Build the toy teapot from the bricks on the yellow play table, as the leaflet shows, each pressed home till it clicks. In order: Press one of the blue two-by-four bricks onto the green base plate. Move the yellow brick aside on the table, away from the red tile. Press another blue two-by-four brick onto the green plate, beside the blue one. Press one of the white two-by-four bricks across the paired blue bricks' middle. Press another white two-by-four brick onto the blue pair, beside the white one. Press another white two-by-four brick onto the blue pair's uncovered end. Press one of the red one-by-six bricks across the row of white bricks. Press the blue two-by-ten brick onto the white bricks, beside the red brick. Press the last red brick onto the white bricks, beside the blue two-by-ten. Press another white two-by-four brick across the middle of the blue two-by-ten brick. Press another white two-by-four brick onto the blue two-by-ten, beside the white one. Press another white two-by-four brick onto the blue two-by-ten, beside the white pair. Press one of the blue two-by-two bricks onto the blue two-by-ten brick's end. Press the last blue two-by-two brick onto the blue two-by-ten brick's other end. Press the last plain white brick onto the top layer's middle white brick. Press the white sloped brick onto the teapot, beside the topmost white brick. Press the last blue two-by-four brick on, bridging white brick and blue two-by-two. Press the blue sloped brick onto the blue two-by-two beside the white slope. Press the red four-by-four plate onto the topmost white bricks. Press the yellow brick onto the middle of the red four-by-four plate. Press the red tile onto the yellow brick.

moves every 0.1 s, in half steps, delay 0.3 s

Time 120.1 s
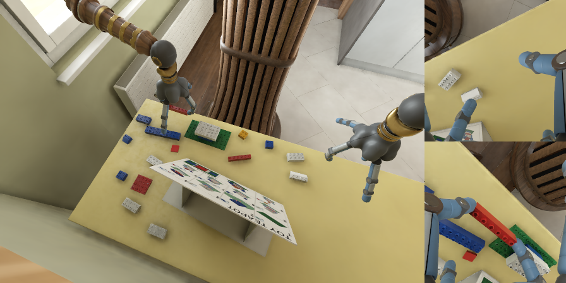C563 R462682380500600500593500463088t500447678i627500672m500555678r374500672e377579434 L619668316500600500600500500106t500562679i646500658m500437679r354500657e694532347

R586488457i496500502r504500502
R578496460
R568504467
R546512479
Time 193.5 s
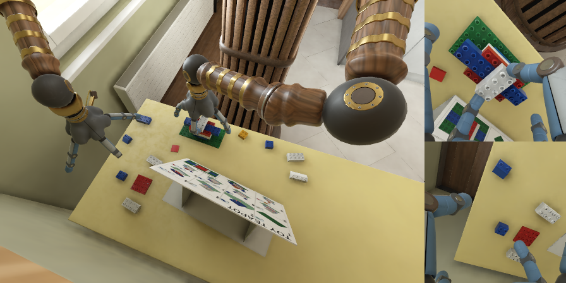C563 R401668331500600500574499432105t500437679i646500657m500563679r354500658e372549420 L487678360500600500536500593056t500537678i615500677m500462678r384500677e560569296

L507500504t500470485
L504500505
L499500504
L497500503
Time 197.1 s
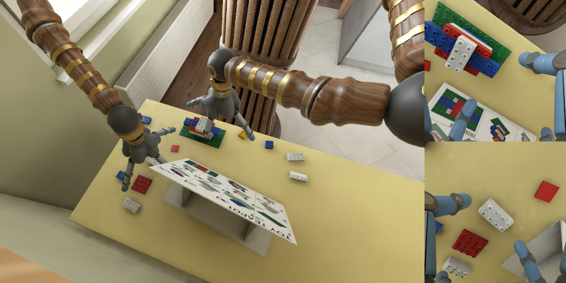C563 R438688324500600500584500446105t500437679i646500657m500563679r354500658e383565395 L508670353499600500557501582105t500562679i644500659m500438678r357500660e576558290

L600522470499536498500i504500496r498500498e576466496
L600522470499536498500r497500497
L599522468500534500500e606490508
L600522470502534499500i504500496e636518520
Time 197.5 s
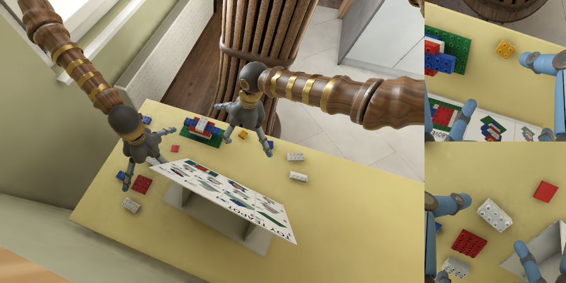C563 R438688324500600500584500446105t500437679i646500657m500563679r354500658e383565395 L529675346499600500578500563105t500562679i643500660m500438678r356500660e593551287

L600522470499536498500e646530532
L598524471498536499500e642526541
L598524471500534500500e637518553
L596522471500534500500e632514563
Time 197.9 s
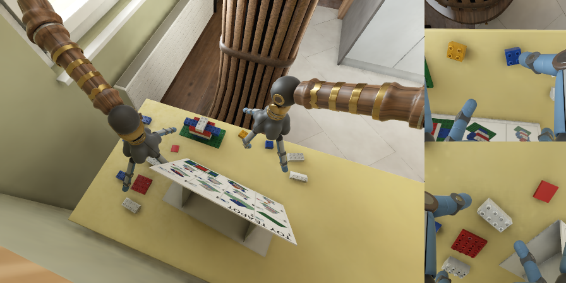C563 R438688324500600500584500446105t500437679i646500657m500563679r354500658e383565395 L551680339500600501592500539105t500562679i643500660m500438678r356500660e618549289

L592520472499532498500e621514568
L584518474498528499500e607516572
L566516482498518501500e584516564
L544510488e557514548
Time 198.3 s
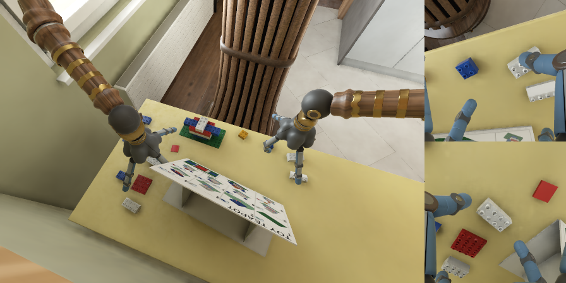C563 R438688324500600500584500446105t500437679i646500657m500563679r354500658e383565395 L573685332500600501599500512105t500562679i643500660m500438678r356500660e649554301

L521504494499502498500e525512524
L506500498499500498500
hold
hold
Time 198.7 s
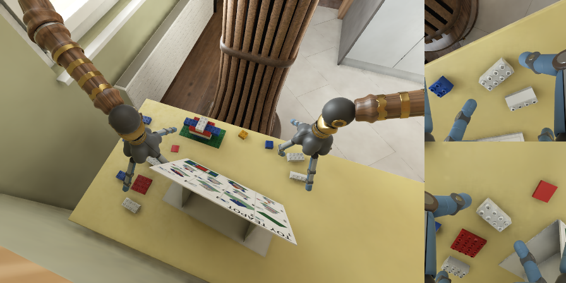C563 R439688324500600500584500446105t500437679i646500657m500563679r354500658e383565395 L586688328499600500600501501105t500562679i643500660m500438678r356500660e669556316

hold
hold
R499498502 L499500502
hold
L499498502
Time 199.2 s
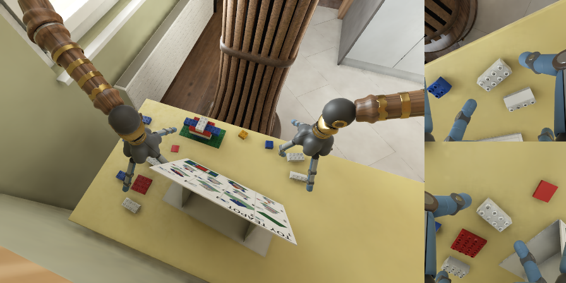C563 R439688324500600500584500446105t500437679i646500657m500563679r354500658e383565395 L586688328500600500600500501105t500562679i643500660m500438678r356500660e670557317

hold
hold
hold
R499518502t500505500m500495500
R499536504t500511500m500489500
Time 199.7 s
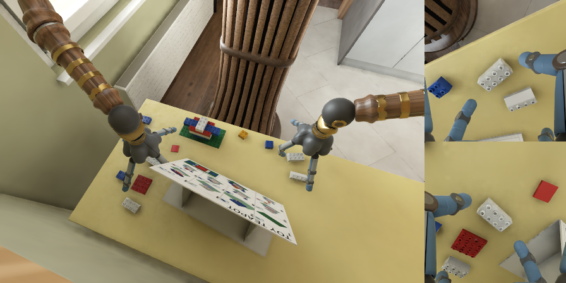C563 R438688324500600500584500446105t500437679i646500657m500563679r354500658e383565395 L585688328500600500600500501105t500562679i643500660m500438678r356500660e670557317

R499534504t500512500m500488500
R499518502t500512500m500488500
R499506502t500512500m500488500
Rt500512500m500488500
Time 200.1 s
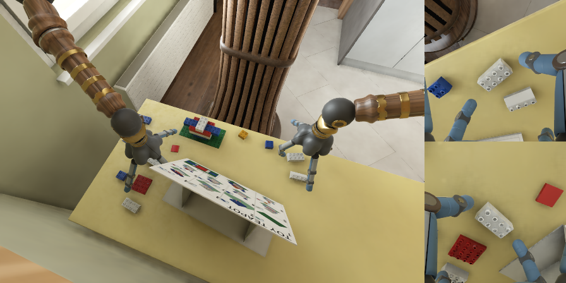C563 R438693324500600500584500446092t500444679i646500657m500556679r354500658e384568395 L586688328500600500600500501105t500562679i643500660m500438678r356500660e670557317

Rt500512500m500488500
R501500502t500501500m500496500
Rt500508496i497500503m500487495r501500501
R501498502t500519490i493500506m500471486r505500504
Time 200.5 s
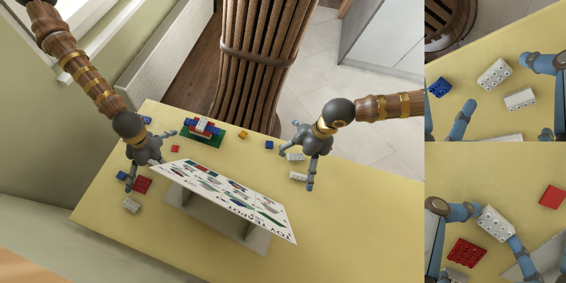C563 R438695324500600500584500446064t500459679i646500657m500543679r354500658e384570395 L586688328500600500600500501105t500562679i643500660m500438678r356500660e670557317

R501486502t500531484i493500506m500459476r508500507
R501470502i492500506r508500507
R501454504500510500500i492500506m500459477r508500506
R506444507500520500500i492500506r508500506e490472507
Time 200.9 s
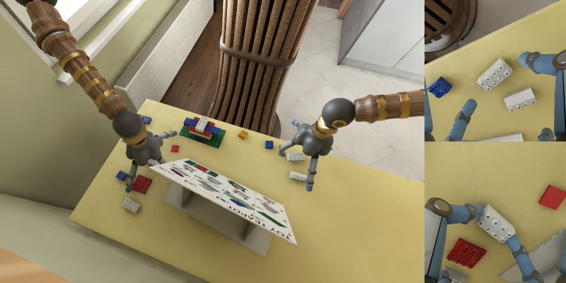C563 R438694324500600500584500446057t500462678i642500661m500539678r357500660e384570395 L585688328500600500600500501105t500562679i643500660m500438678r356500660e670557317

R508442514500528500500i492500505r508500505e490474509
R514446519500532500500i492500505r508500505e490484515
R520454528500536500500i492500505r507500504e490490517
R526462534500536500500i492500505r507500504e492496517
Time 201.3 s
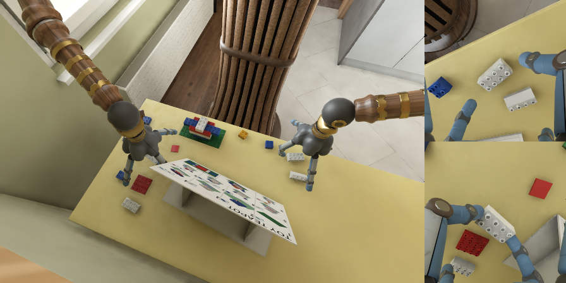C563 R439684325500600500578500438056t500463678i633500668m500539678r367500668e382565397 L585688328500600500600500501105t500562679i643500660m500438678r356500660e670557317

R530472541500536500500i492500504r507500504e495506518
R533482545502536499500e495512518
R534488547501536498500i496500502r505500502e499518517
R536492546500536500500i496500502
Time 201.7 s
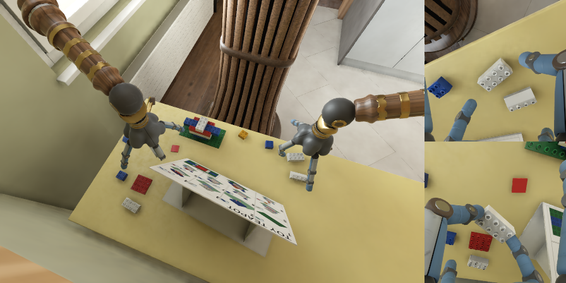C563 R444674331499600499558500419056t500463678i624500674m500539678r375500673e379562401 L585688328500600500600500501105t500562679i643500660m500438678r356500660e670557317

R538496548500536500500
R538500548502536499500r503500501
R538500546502534499500
R539500543500534500500
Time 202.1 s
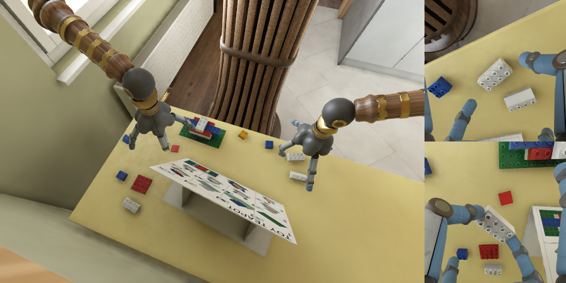C563 R452672341499600499533500405056t500463678i618500676m500539678r381500676e378565406 L585688328500600500600500501105t500562679i643500660m500438678r356500660e670557317

R540500541500536500500
R544500540500536500500e512540505
R548500539500536500500e515542500
R549498536502536499500
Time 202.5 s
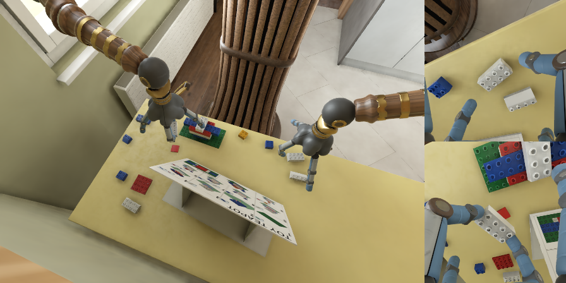C563 R460672351500600500505500400056t500463678i616500677m500539678r384500677e379574411 L585688328500600500600500501105t500562679i643500660m500438678r356500660e670557317

R548498530502534499500
R544500525500530500500
R541500522500520500500
R534500518500510500500
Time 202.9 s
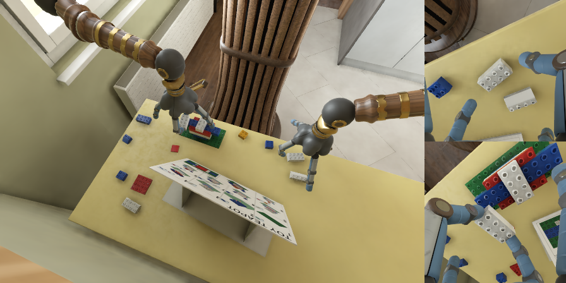C563 R471672359500600500477500403056t500463678i616500677m500539678r384500677e382584412 L586688328500600500600500501105t500562679i643500660m500438678r356500660e670557317

R520500511500504500500
hold
hold
hold
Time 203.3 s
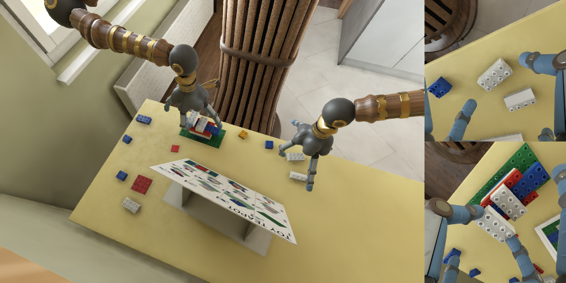C563 R479672363500600500464500407056t500463678i616500677m500539678r384500677e387593411 L586688328500600500600500501105t500562679i643500660m500438678r356500660e670557316

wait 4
R501516502
R501528502
R501526502
R502518501
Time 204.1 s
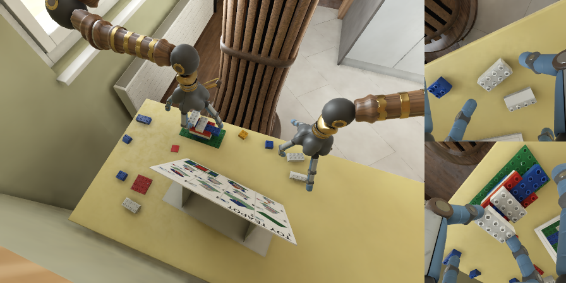C563 R479672363500600500464500407056t500463678i616500677m500539678r384500677e387593410 L586688328500600500600500501105t500562679i643500660m500438678r356500660e670557316

R502512501
R501506502
R498502501
R498502499499502498500
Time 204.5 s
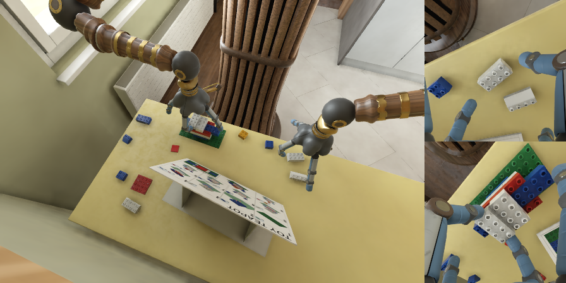C563 R479678363500600500464500407056t500463678i616500677m500539678r384500677e388596411 L586688328500600500600500501105t500562679i643500660m500438678r356500660e670557316

R499502498
R502502499
R503502503
R504502505
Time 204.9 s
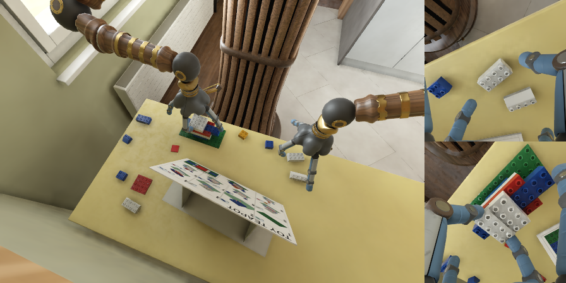C563 R480678363500600500463500407056t500463678i616500677m500539678r384500677e388596411 L586688328500600500600500501105t500562679i643500660m500438678r356500660e670557316

R500502506
R498502507
R497504505
R498508501
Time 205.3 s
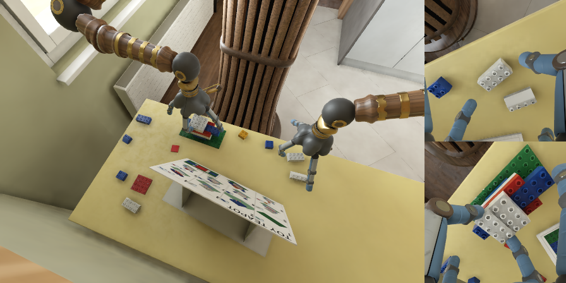C563 R480678363500600500463500407056t500463677i616500677m500539678r384500677e389596411 L585688328500600500600500501105t500562679i643500660m500438678r356500660e670557316

R498516501
R498522501
R498524501e503502495
R498522501
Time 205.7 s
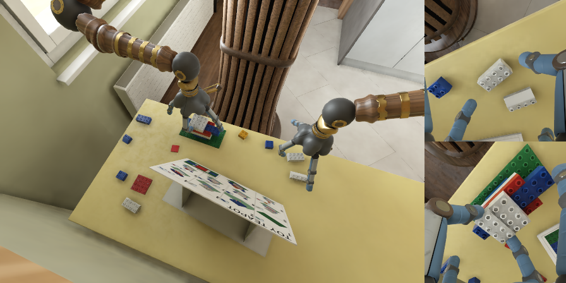C563 R480679363501600500463500407056t500463677i616500677m500539678r384500677e388596412 L586688328500600500600500501105t500562679i643500660m500438678r356500660e670557316

R498522501
hold
R498512501
R497502503
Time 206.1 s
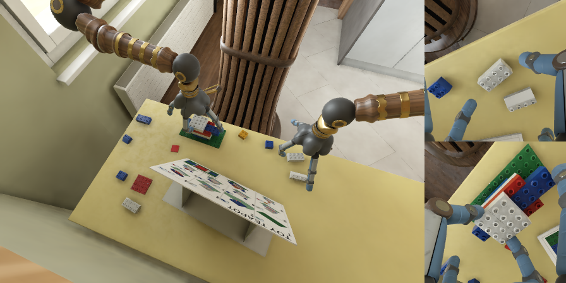C563 R480680363501600500463500407056t500463677i616500677m500539677r384500677e388596411 L586688328500600500600500501105t500562679i643500660m500438678r356500660e670557316

R499502502
hold
hold
hold
R498502501t500522490m500469485 L499520502t500498500i503500497m500502500r498500498e506534513
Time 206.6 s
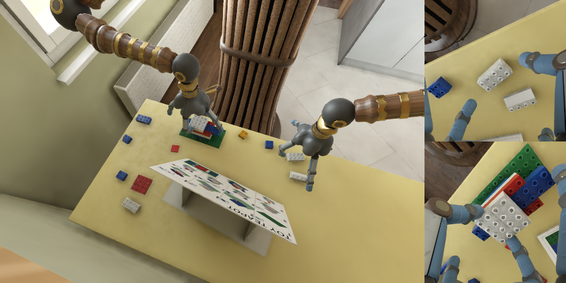C563 R480679363501600500463500407056t500462677i616500677m500538677r384500677e388596411 L586688328500600500600500501105t500562679i643500660m500438678r356500660e670557316

R498500501t500508497m500488496 L496538501t500492500m500508500e511562526
Rt500499500m500500501 L496532501t500488500m500511500e507548519
R499500502m500501500 L498516501t500488500m500511500r497500497
Rt500499500m500502500 L501506502t500489500m500511500
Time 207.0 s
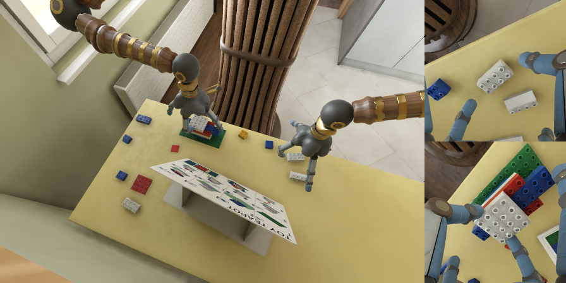C563 R480679363501600500463500407057t500462678i616500677m500538677r384500677e388596411 L585691328500600501600500501103t500561679i643500661m500438678r357500660e670560318

R499496502t500499499m500502499 Lt500489500m500511500
R501476502t500495500i505500497m500505500r495500497 Lt500489500m500511500
R494458502t500493500i517500490m500506500r484500492 Lt500489500m500511500
R466460499i520500488m500505501r483500490 Lt500496500m500510500
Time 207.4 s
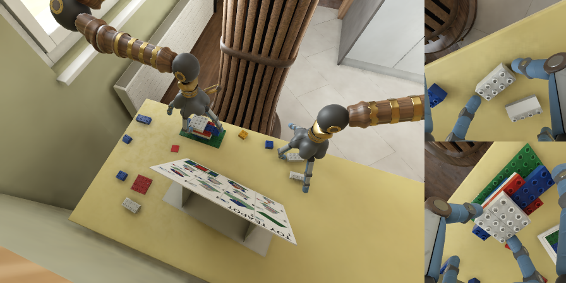C563 R480679363500600500463500407062t500460678i616500677m500541678r384500677e388596411 L585695328500600500600500501076t500547679i642500661m500451678r358500661e671567320

R436468495t500497501i516500490r480500487 L499498502t500496498m500506498
R415480493499502496500i513500491r485500489 L499486502t500485492i501500499m500523489r499500499
R402492490i511500492e459446578 L495470504t500473486i497500503m500537479r503500503
R399498480497502497500r493500495e468446565 L478456510500494500500t500470484i493500505m500541476r507500505
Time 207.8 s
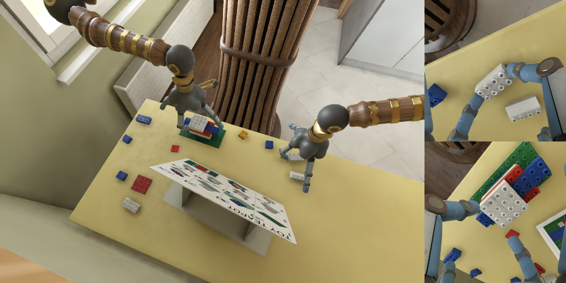C563 R474672362500600500463500407074t500453678i632500668m500546678r369500669e386592413 L585695328500600500600500501060t500539679i642500661m500459680r358500661e672567320

R402500469497502497500i505500496 L459452516500486500500t500470484i492500506r508500506
R409500455499502496500r498500498 L437452522499476498500i492500505m500541477r508500506
R416500444499502496500 L422454526499468498500i492500505r508500505
R422500437497502497500 L416456527500464500500t500471485i492500505r507500505
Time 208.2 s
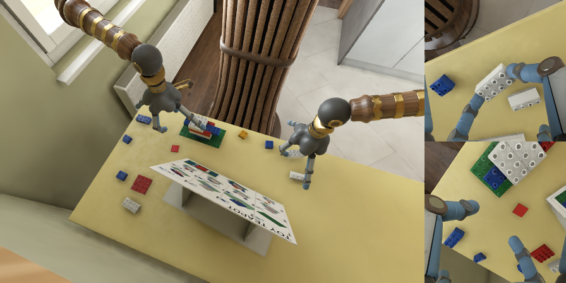C563 R453670358503600498462500408075t500452679i645500659m500547678r355500659e378580428 L582687330500600500600500505056t500537678i637500665m500461678r363500665e672564320

R425498432497502497500e496486487 L414458528500464500500i492500505r504500502
R430498428497502497500e499490475 L411462531500464500500i492500505r504500502
R435500425497502497500e503496466 L409466531500464500500i494500503r501500501
R437506424497502497500e506502461 L409472532498464501500r504500502e408564474
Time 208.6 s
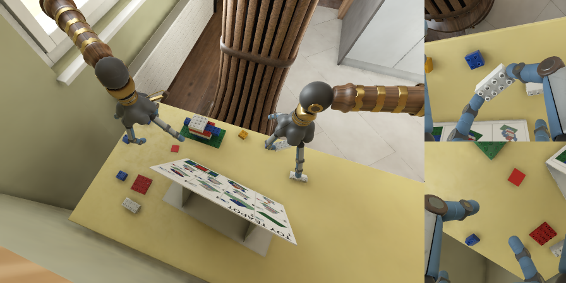C563 R435670345507600498461501408075t500452679i646500658m500547678r355500658e375575432 L565677335500600500596500529056t500537678i627500671m500461678r372500671e664574316

R439514423495502497500e509508458 L409478532498464501500e396552469
R444526424495502497500e514516454 L407484532500464500500i497500501r498500499e392556478
R449536427495502497500e519526449 L405490533501464502500e394564492
R460550438498502499500e522532452 L407496532499464502500i496500502
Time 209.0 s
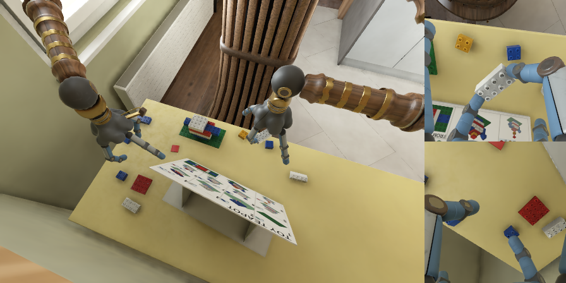C563 R420671328510599497460501409075t500453679i646500658m500547678r354500658e376574425 L545670341500600500584500555056t500537678i620500675m500461678r375500674e646589310

R473558449498502499500e525536456 L407502532498464501500
R487550466e522532467 L407508532499464502500
R495538483e515524479 L409512531499466502500e402540513
R500518494e507512490 L413512530499468502500e406526512
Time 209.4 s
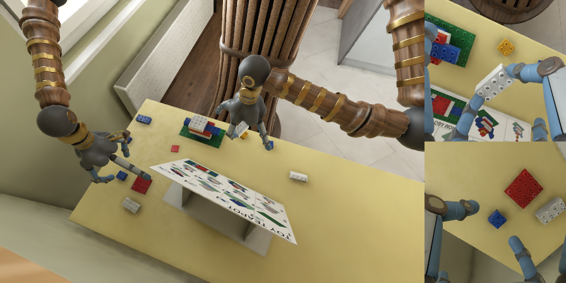C563 R409681312514599495459501409075t500453679i646500658m500547678r354500658e379579415 L523668348501600500565499576056t500537678i617500677m500461678r373500673e622602308

L420512526499472502500e412510506
L439510521499482502500e431486490
R505498503498500501500 L458506514499492504500e454484490
R504498501 L481502505
